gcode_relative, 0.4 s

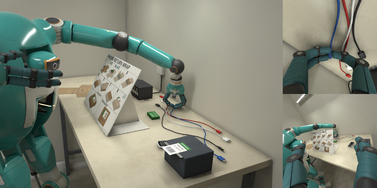R 364 -309 361, 26 96 -9, 92 -28 -27, 126, tips 0 -75 146, 12 74 147, -12 74 147. L 595 419 7, -4 24 -97, -100 -5 3, 2, tips 0 12 130, 12 -6 130, -12 -10 132. Base. Camera 783 -806 497, -27 91 -32, 96 29 1

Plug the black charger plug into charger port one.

T2 G91 G1 X0.2 Y-0.6 Z-3.2 A0.0 B0.0 C-0.2 S0.0
